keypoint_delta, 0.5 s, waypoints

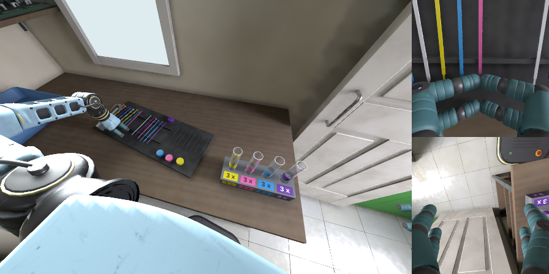R 467 314 5, 0 100 0, -90 0 44, 112, tips 19 -66 131, 19 66 131, -19 66 131, -19 -66 131. L -431 552 435, 5 99 11, 89 0 -45, 0, tips 19 6 110, 19 -7 110, -19 -7 110, -19 6 109. Base. Head 26 53. Camera 565, 0 80 59, 100 0 0

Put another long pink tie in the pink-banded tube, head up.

R501500500499500499499500499 L503483499502499499502500499t500495496i500509494m500509494r500492494 B500500500
